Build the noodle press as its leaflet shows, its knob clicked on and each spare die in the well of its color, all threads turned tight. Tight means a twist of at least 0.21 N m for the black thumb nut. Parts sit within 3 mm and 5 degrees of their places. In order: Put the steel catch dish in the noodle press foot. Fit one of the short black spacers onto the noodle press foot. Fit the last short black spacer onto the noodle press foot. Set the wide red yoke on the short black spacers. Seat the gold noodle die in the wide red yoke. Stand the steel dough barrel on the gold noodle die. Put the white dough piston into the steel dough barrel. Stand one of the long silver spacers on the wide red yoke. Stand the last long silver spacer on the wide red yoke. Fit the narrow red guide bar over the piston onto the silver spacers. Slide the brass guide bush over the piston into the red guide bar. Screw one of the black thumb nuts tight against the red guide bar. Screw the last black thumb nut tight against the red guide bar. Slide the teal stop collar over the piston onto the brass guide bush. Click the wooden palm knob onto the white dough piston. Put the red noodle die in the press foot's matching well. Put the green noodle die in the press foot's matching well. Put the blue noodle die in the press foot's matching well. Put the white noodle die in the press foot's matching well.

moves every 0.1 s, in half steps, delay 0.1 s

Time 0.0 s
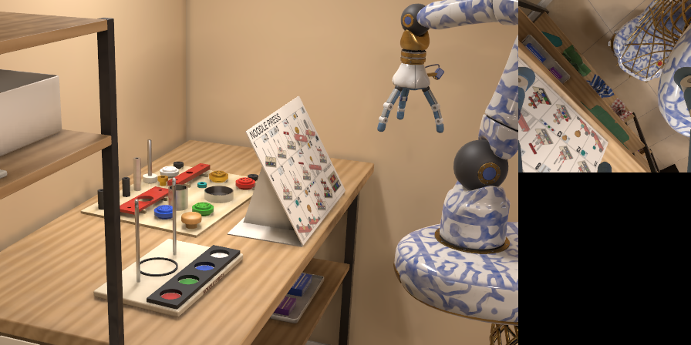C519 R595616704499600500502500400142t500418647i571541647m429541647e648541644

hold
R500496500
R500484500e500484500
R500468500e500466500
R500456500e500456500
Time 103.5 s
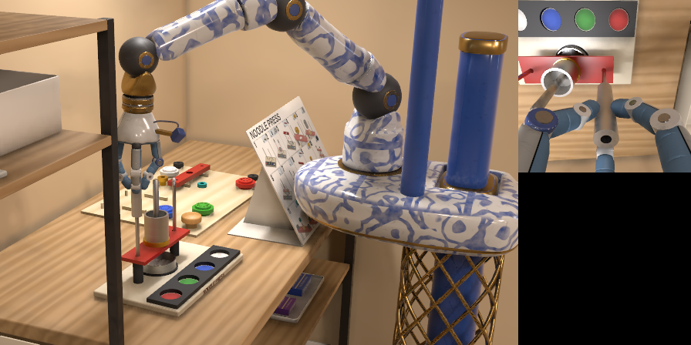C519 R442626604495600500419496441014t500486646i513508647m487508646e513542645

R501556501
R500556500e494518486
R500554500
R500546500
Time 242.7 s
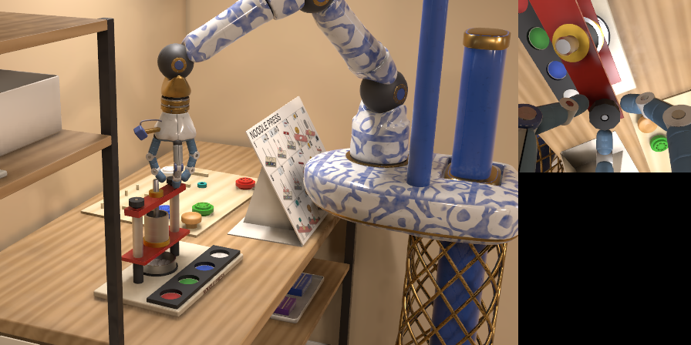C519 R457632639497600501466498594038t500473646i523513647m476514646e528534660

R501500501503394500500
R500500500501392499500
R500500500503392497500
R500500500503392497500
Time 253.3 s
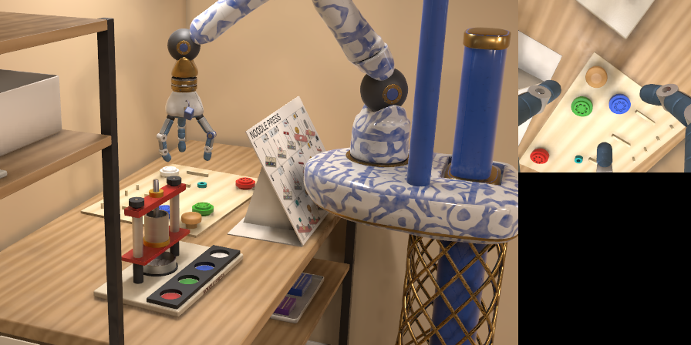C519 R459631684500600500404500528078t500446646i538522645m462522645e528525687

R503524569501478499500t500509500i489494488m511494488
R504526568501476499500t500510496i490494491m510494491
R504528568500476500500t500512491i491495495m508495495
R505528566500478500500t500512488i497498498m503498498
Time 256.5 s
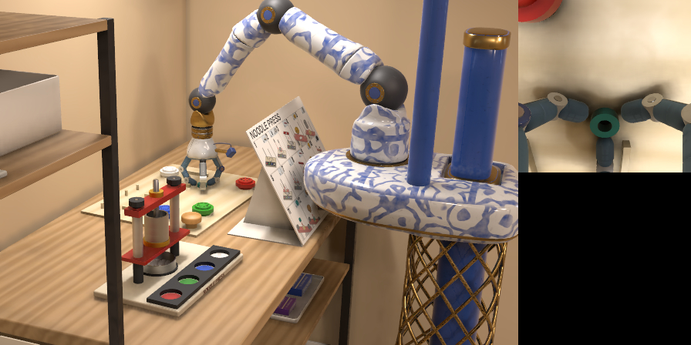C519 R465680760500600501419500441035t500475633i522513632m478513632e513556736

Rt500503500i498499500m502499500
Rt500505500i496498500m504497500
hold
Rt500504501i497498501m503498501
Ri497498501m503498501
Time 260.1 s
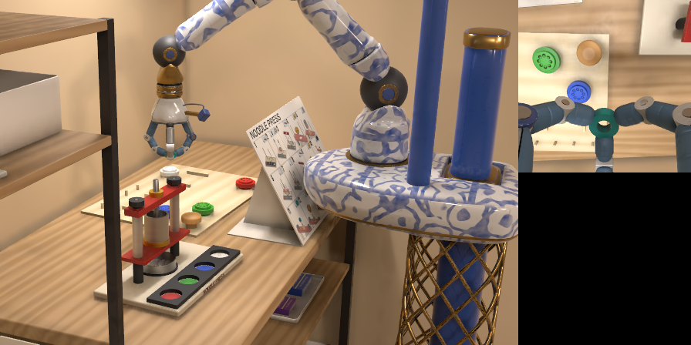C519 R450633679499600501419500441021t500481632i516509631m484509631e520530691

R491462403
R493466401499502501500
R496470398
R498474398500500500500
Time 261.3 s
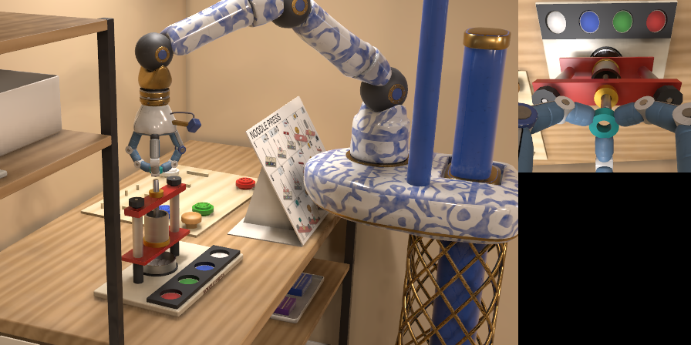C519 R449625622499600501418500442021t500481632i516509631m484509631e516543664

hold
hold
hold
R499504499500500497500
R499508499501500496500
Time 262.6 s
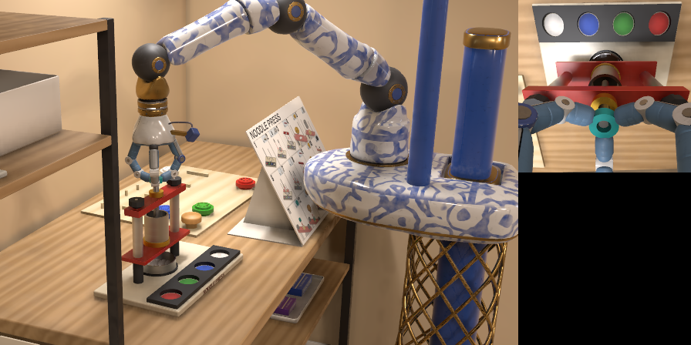C519 R449630622501600501419502442021t500481632i516509631m484509631e514546663

R500510500
R500510500
R500510500t500505497i495496498m505495497
R500510500
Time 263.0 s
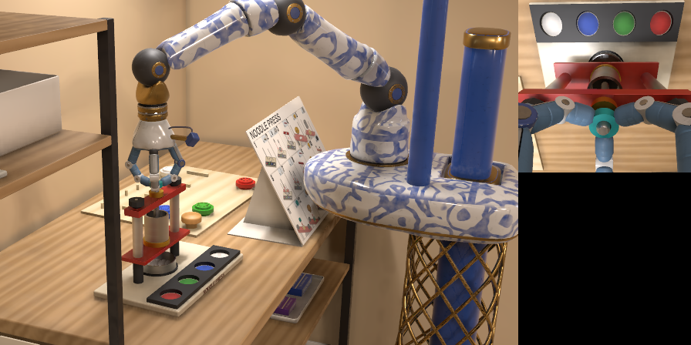C519 R449632622501600501419502442021t500481632i516509631m484509631e514547663

R501510501
R501508501
R500504500
hold
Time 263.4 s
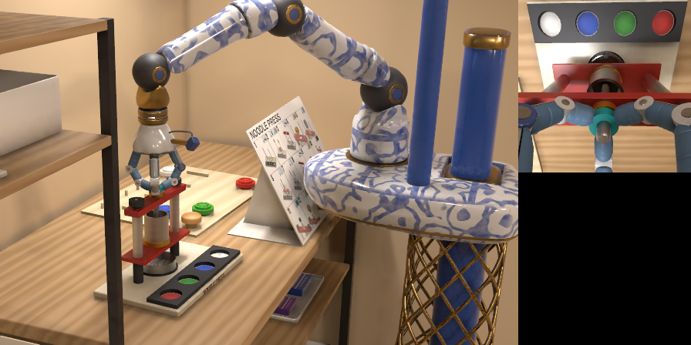C519 R449634622502600501419502442021t500481632i516509632m484508632e514547663

hold
Rt500503498i497497498m504497498
Rt500501499i499499499m501499499
Rt500499500i501500500m499500500
Rt500499500i501501500m499501500
Rt500498500i502501500m498501500
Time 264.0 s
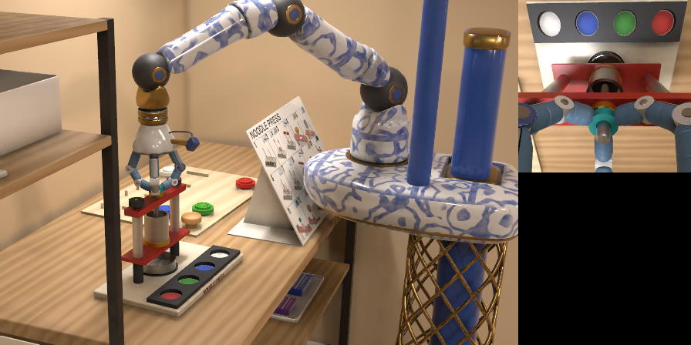C519 R449634622501600501419502442023t500480632i517509632m483509632e513547663

Rt500498500i502501500m498501500
Rt500495500i504503500m496503500
Rm496503500
hold
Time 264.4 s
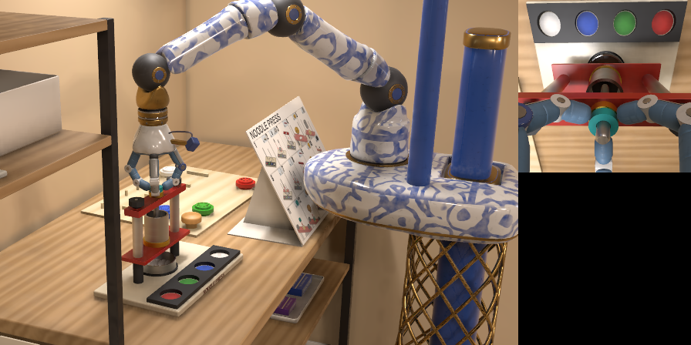C519 R449634622501600501419502442030t500476632i520511632m480511632e513547663

Ri502501501m498502501
R500498500
R500488500
R500474500
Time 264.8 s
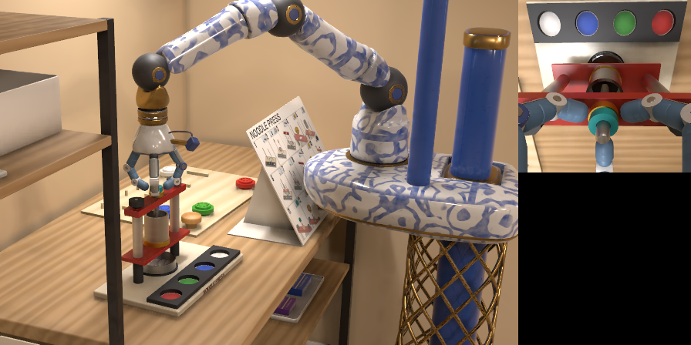C519 R449634622501600501419502442036t500474632i522513633m478513633e513547663

R501456501
R501444504
R502448513
R505462524
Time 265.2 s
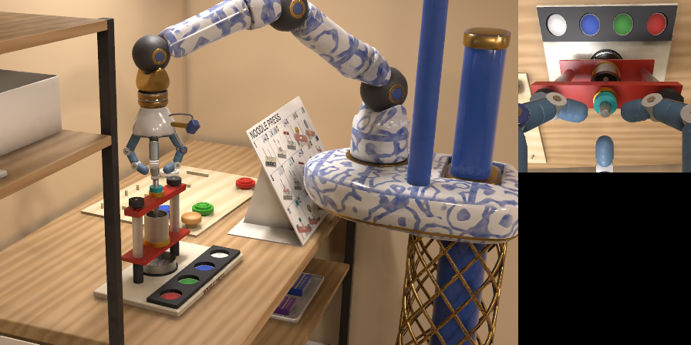C519 R449623623501600501419501442036t500474632i522513633m478513633e516543664

R508486538499500501500
R509502545497500503500
R508514532
R503520517
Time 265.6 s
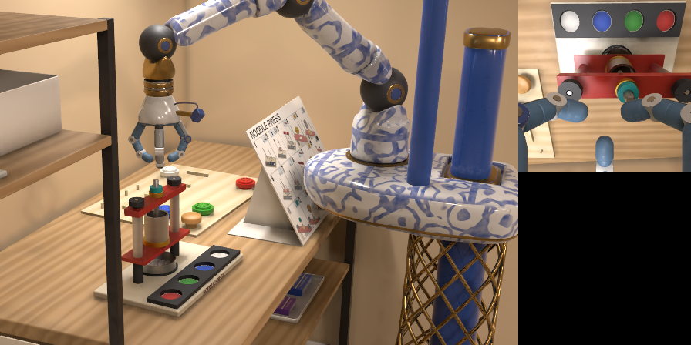C519 R451622630500600500419500442036t500474632i522513633m478513633e518538669

R502516507
hold
hold
hold
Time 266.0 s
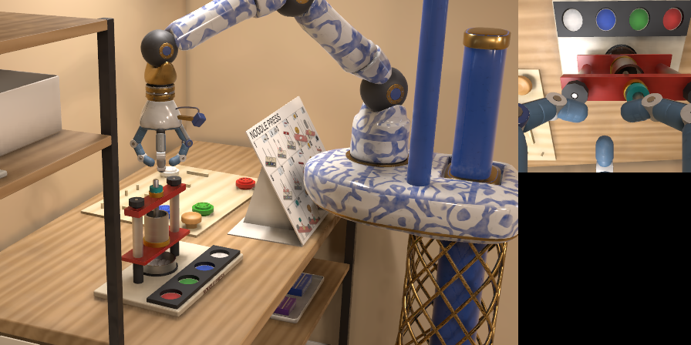C519 R451624631500600500419500442036t500474632i522513633m478513633e518537670

Rt500500501
Rt500494506i506504506m494503506
Rt500478514i521512514m479512514
Rt500458515i533519515m467519515
Rt500454509i538522509m462522509
Rt500467501i527516502m473516502
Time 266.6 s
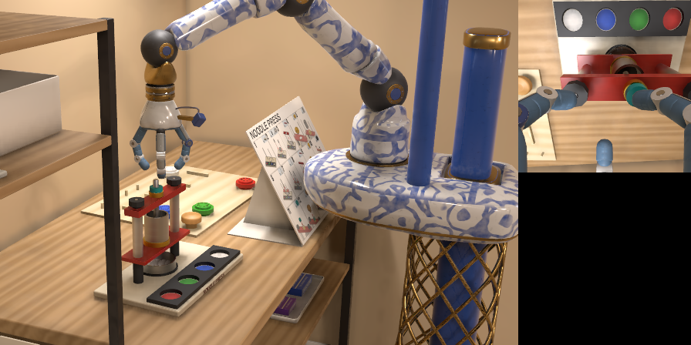C519 R451624631500600500419500442076t500453646i540523646m460523646e518537670

Rt500482498i519511498m481511498
Rt500493498m491505498
hold
Rt500505499i499499499m501499499
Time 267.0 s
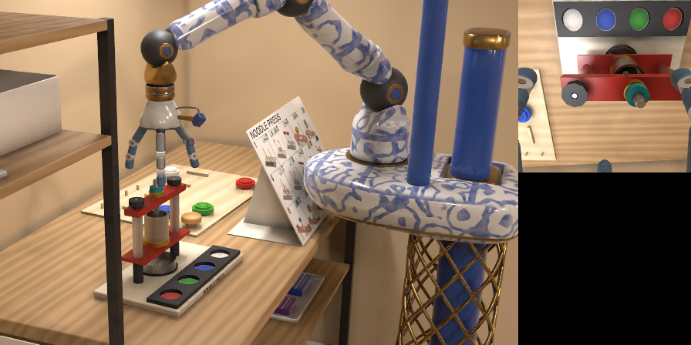C519 R451624631500600500419500442142t500419647i570540647m430540647e518537670

R504500510500502500500t500511500i492496500m507496500
R512498522t500514500i490494500m510495500
R525488532500504500500t500510500i491495500m510495500
R535480539500508500500t500507499i491495499m509495499
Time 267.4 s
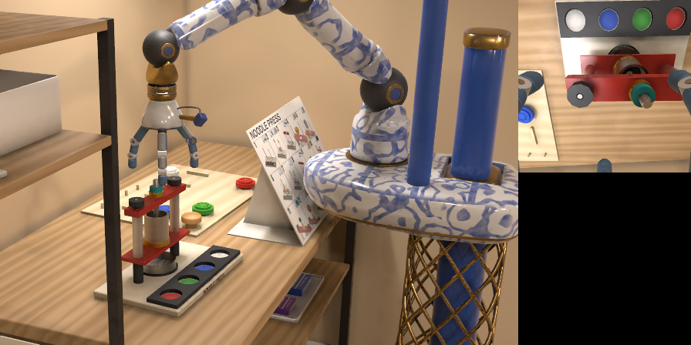C519 R453624635500600500418500443126t500431647i562536647m438536647e521533672

R538482547500508500500i491495499m509495499
R532486556500508500500t500504500i491495500m509494500
R521494565500510500500t500505500i490494500m510494500
R514502575501510499500t500507500i489494500m511494500
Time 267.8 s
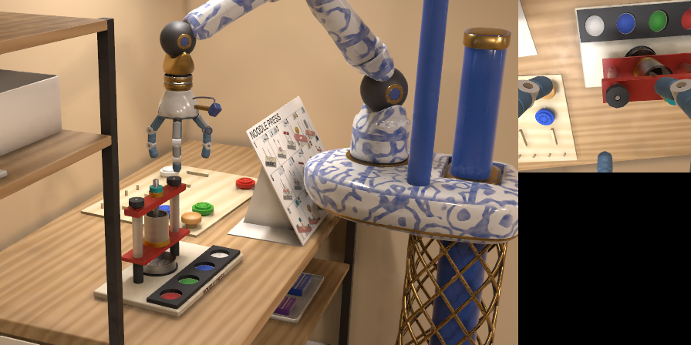C519 R460621646499600499414499448106t500437646i552530647m448530647e529525679

R507510576501510499500t500508500i490494500m510494500e513486521
R504516576501510499500t500508500i490494500m510494500
R503520575501508499500t500508500i490494500m510494500
R500526575500508500500t500508500i496497500m504497500
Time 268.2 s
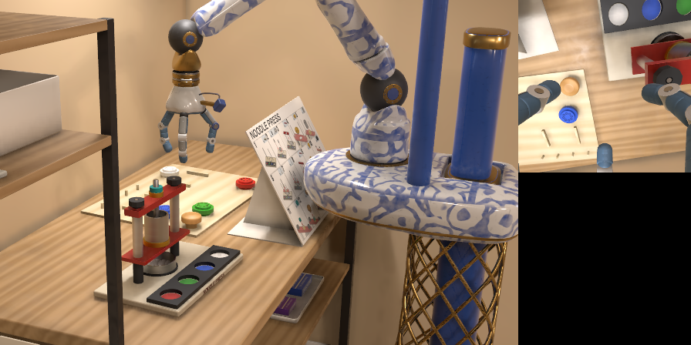C519 R462623661500600500411500454085t500445646i542524647m459524647e531523683

R501532571500510500500t500508500i496497500m504497500
R502540564500510500500t500511500i497498500
R502552552500506500500t500502500i495498499m505498499
R502564541500504500500t500505499i490495498m510495498
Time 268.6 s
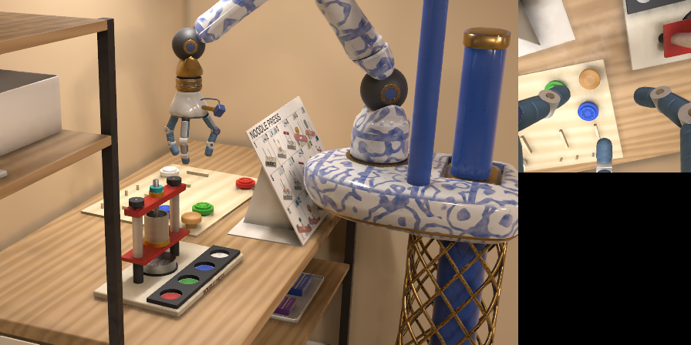C519 R462630676500600499408499461068t500455646i535520647m465520647e530523688

R502570530501504501500t500503500i499500500m501500500
R502574521i498499500m501499500
R500574514500502500500i504502501m496502501
R500572508500502500500
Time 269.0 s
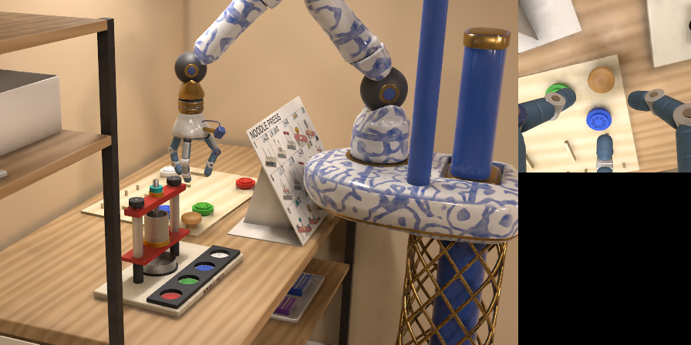C519 R463648684500600500407500463058t500460646i531518646m469518646e520530690

R501560504t500501500
R503548503i502501500
R501538501
R499530501
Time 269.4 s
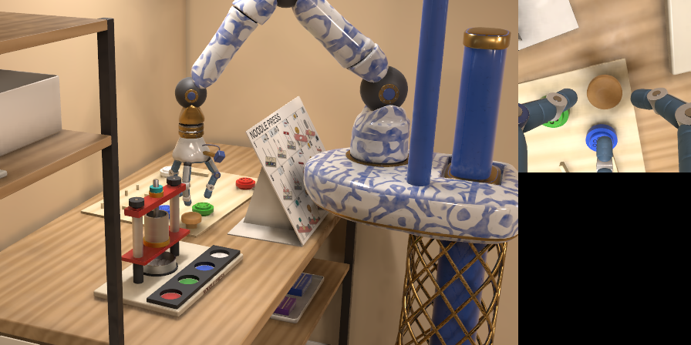C519 R463659685500600500407500464061t500461646i533519646m467519646e515535690

R500518500
hold
hold
hold
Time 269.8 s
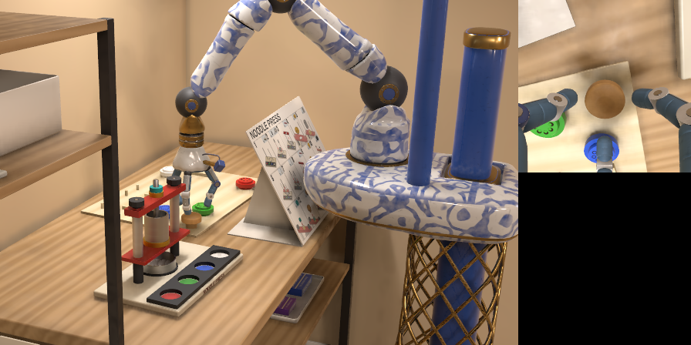C519 R463664685500600500407500464061t500461646i534520646m467519646e513538690

R499514501
R499532501500502500500
R499538501
R501536501t500502500i498499500m502499500
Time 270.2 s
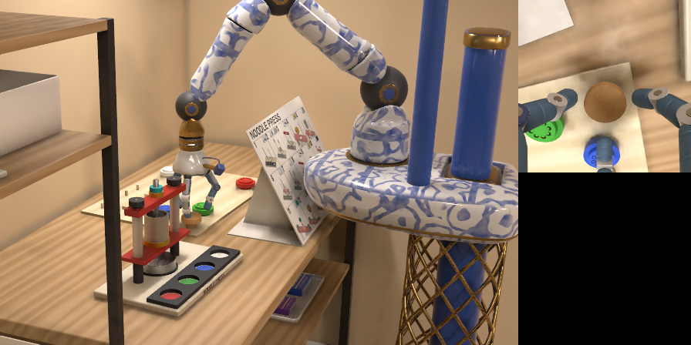C519 R463667685500600500407500465061t500461646i534520646m467519646e511540690

R501524501500500500500t500505500i496498500m504498500
hold
R501502499t500505500i496498500m504498500
Rt500504500i496498500m504498500
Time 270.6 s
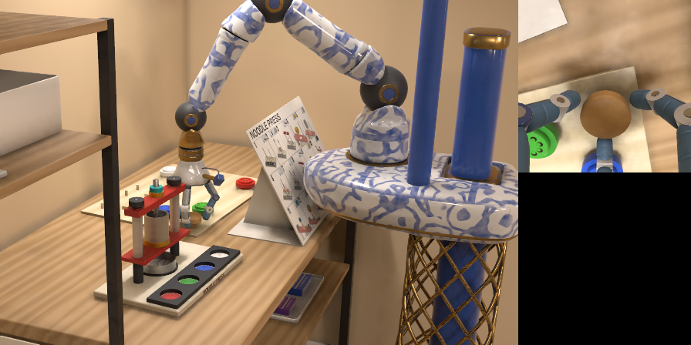C519 R463673685500600500406500465055t500465646i531518646m470518646e509543690

Rt500504500i496498500m504498500
Rt500504500i496497500m504498500
Rt500504500i496497500m504497500
Rt500502499i497498499m504498499
Rt500506498i491495497m509495497
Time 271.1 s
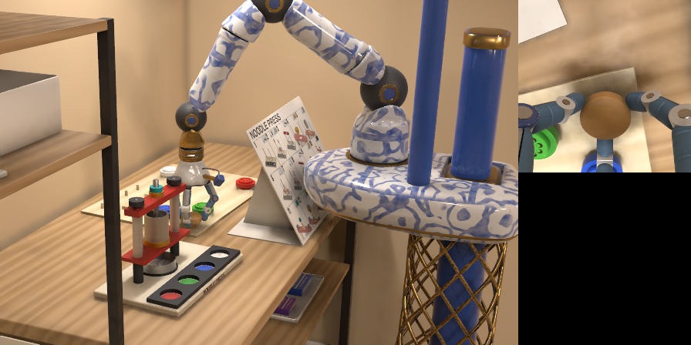C519 R463673685500600500406500465046t500469647i527516647m474515647e509543690

Rt500510496i486492494m514492494
Rt500511496
hold
Rt500510497
R500496500
R500482500
R499466499
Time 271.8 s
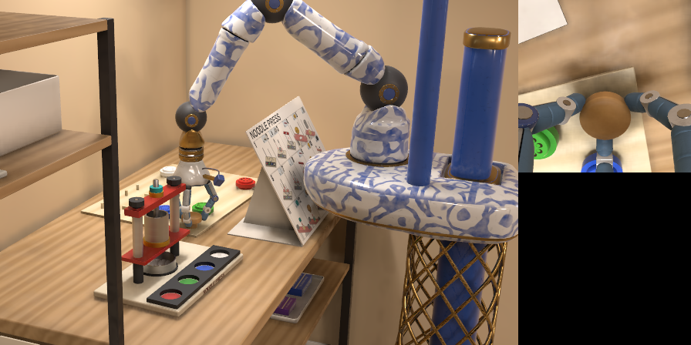C519 R463673685500600500406500465043t500470646i526515646m475515646e509543690

R494444486500498500500
R487424473500496500500
R481416459500494500500
R478414451501494499500
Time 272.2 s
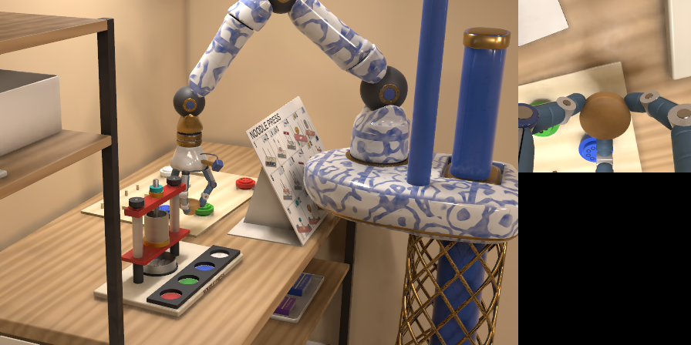C519 R461661682499600500407499463043t500470646i526515646m475515646e514537689

R475416442501494499500
R475418440499492499500
R476420438499492499500
R476422435500492500500
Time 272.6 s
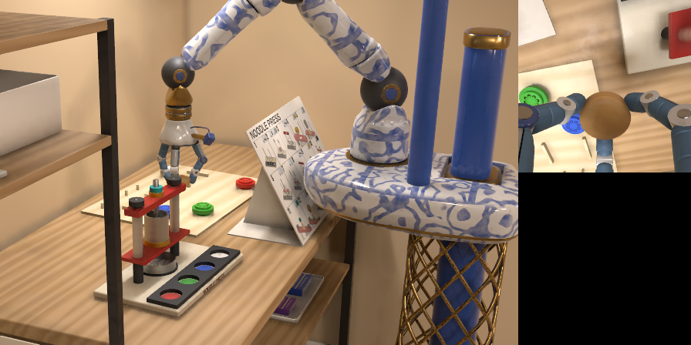C519 R456642670500600500409500458043t500470646i526515646m475515646e520531684

R478424434500492500500
R479426432499492501500
R482430427499492501500
R485436421500490500500
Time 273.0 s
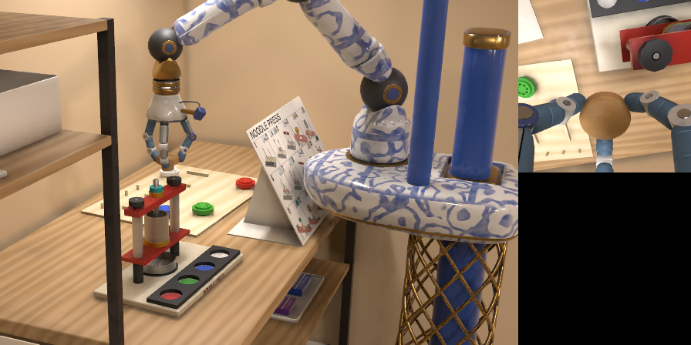C519 R451623653500600500412500452043t500470646i526515646m475515646e522531678

R490452412500490500500
R494466405500490500500
R500488405499490501500
R503510417499490501500
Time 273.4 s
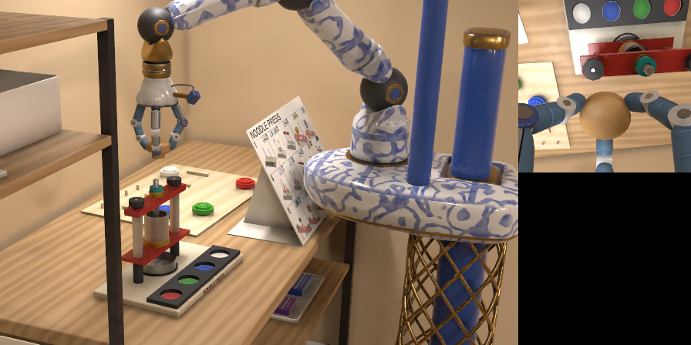C519 R449613636500600500415500447043t500470646i526515646m475515646e520535671

R503522442500492500500
R504524467
R503516489
R501506499497500500500
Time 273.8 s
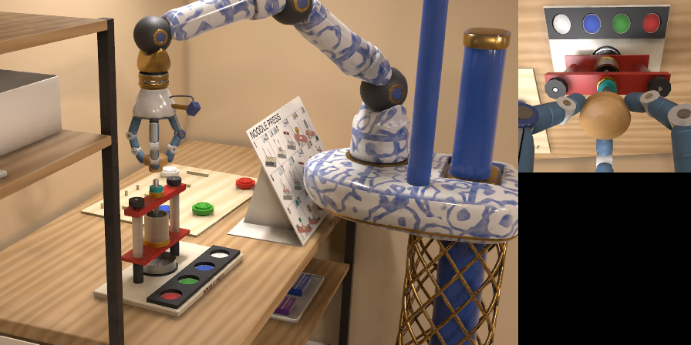C519 R449617622500600500419500442043t500470646i526515646m475515646e517541664

R500500500
hold
hold
R499504501499500499500
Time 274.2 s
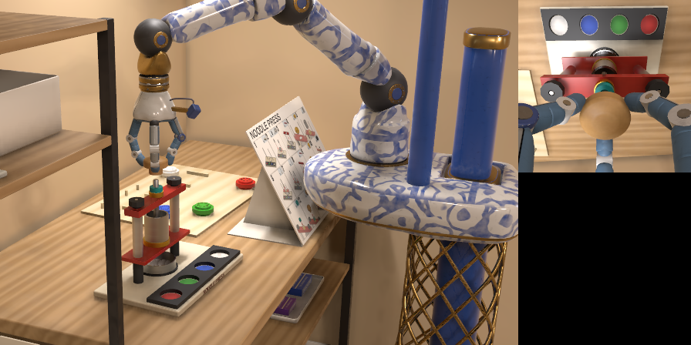C519 R449618622500600499419499442043t500470646i526515646m475515646e517541664

R499508501497500497500
R500510500
R501510501
R501510501
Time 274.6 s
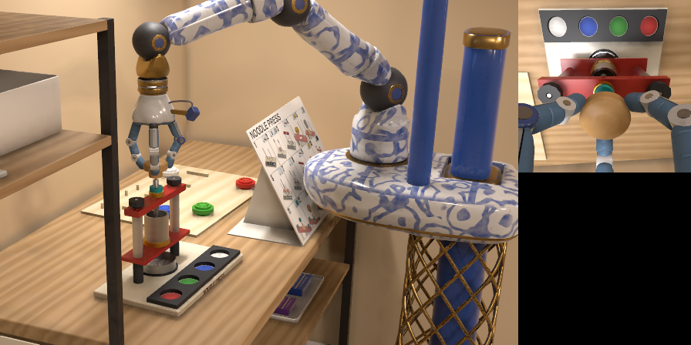C519 R449620622501600498419500442043t500470646i526515646m475515646e516542665

R499510501
R499510501
R500508500
R501508501
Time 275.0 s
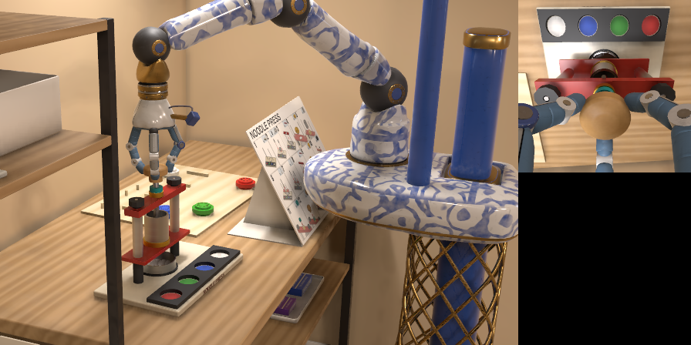C519 R449622622501600498419500442043t500470646i526515646m475515646e516542665

R501510501
R500506500
hold
hold
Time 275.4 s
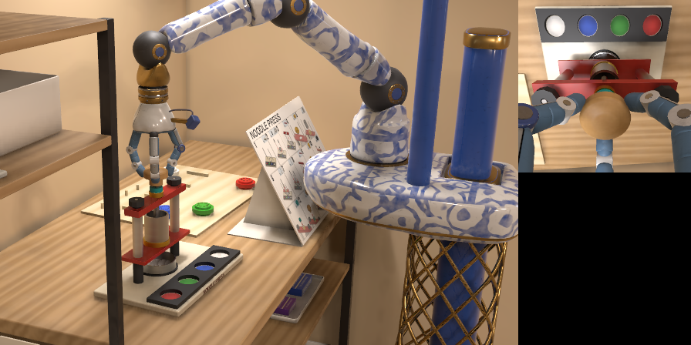C519 R449624622501600498419500442043t500470646i526515646m475515646e516543665

R500504500t500513496i484491494m517491493
R500508500t500521491i474485486m526485486
R500510500t500525488i469482482m531483481
R500514500t500525488i468482481m531482481
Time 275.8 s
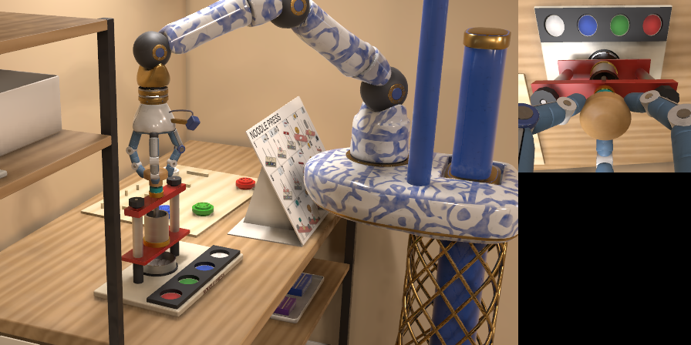C519 R449624622501600498419499442042t500471646i526515646m475514646e516543665

R500518500
R500520500
R501520499
hold
hold
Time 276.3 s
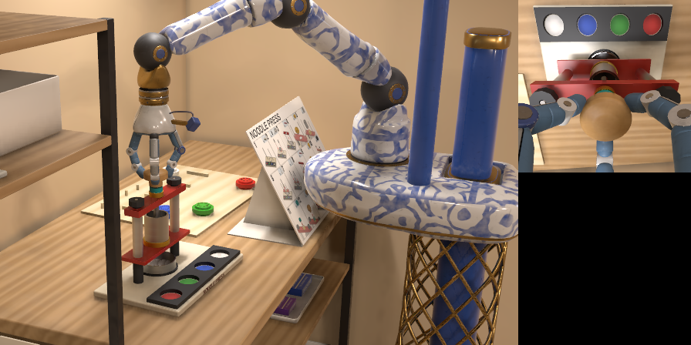C519 R449625622500600498419499442042t500472645i526515645m476514645e516543665

R500510500
R500502500
R500494500
R503488500
R501488501
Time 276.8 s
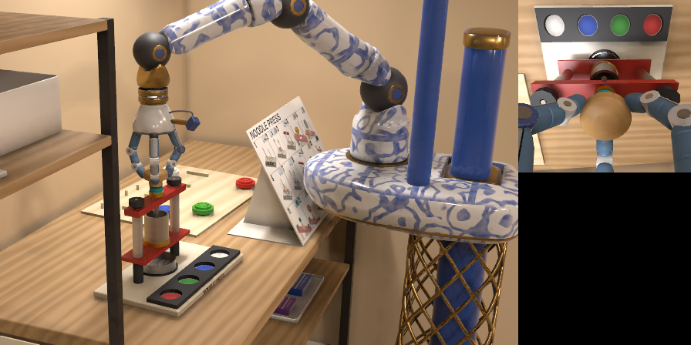C519 R449624622501600498419500442042t500472645i526515646m476514645e516543665

hold
hold
hold
R500504500t500522490i471483484m528484484
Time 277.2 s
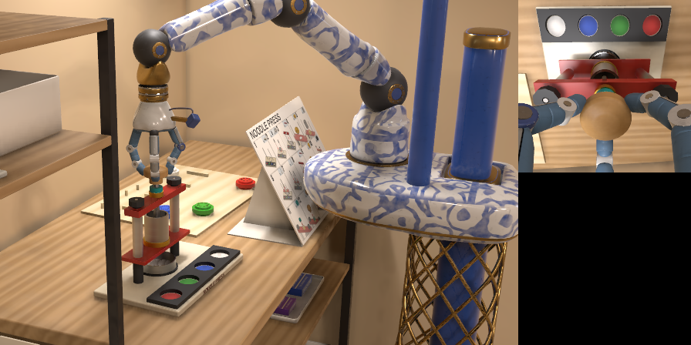C519 R449623622501600498419500442042t500472645i526515646m476514645e516542665

R500508500t500519493i476485488m524486488
Rt500516494i479487490m521488490
Rt500514495i481489492m518489492
Rt500513496i483490493m517491493
Rt500512496i484491494m515491494
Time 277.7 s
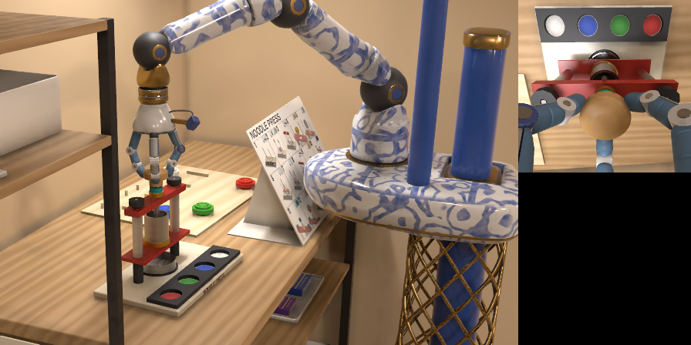C519 R449624622501600498419500442043t500471646i526515646m475514646e516543665

Rt500509497i488493496m512494496
Rt500503499i496498499m504498499
Rt500500499i500501500m500501500
Rt500499500i501501500m499500500
Rt500498500i501501500m499501500
Rt500498500i501501500m498501500
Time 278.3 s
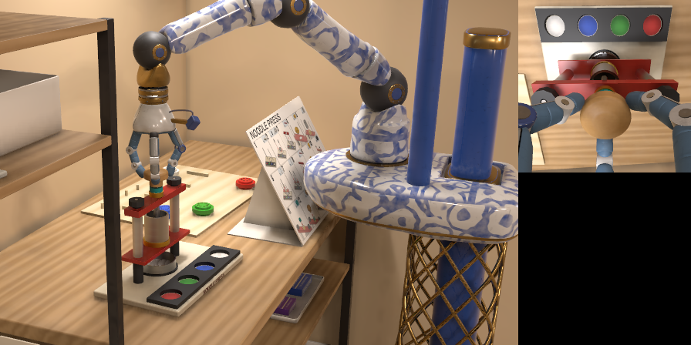C519 R449624622501600498419500442048t500468646i529517647m473516646e516543665

Rt500494500i505503500m494503500
Rt500494500m494504500
Rm495503500
Rm497502500
R500496500
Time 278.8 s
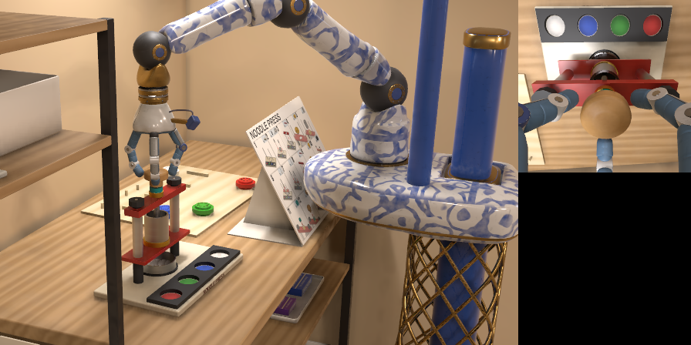C519 R449624622501600498419500442060t500462646i533519647m468519646e516543665

R501482501t500499501
R501464504
R500446517500498500500
R501438537500496500500t500497500i503502500m497501500
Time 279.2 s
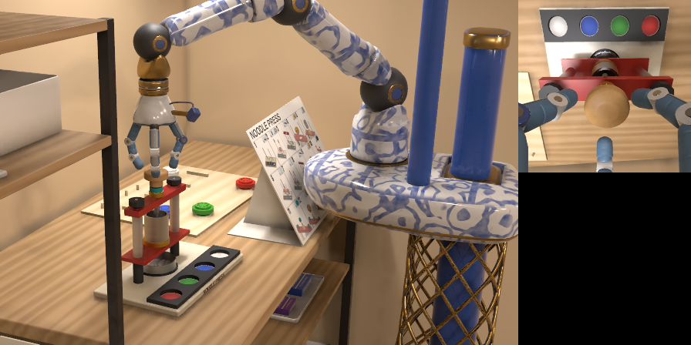C519 R449618623501600498419500442061t500461647i533519647m467519646e517541665

R501448565500494500500
R501466588500490500500m497501500
R502488602500488500500
R503506606503490500500
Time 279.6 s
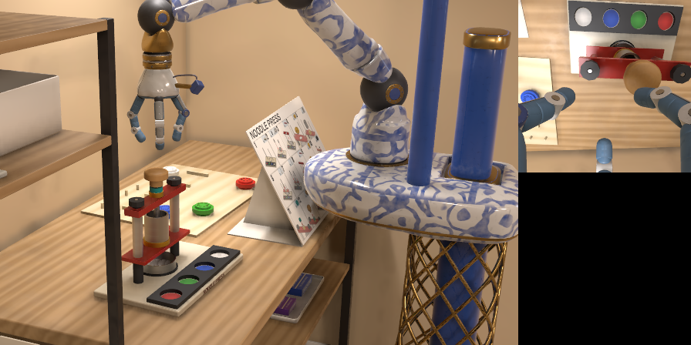C519 R450609639500600497422499437067t500458647i536521647m464520646e521534674

R503516606503490500500e519476541
R505522605500490500500e515480539
R506530606500490500500
R506534606501488499500
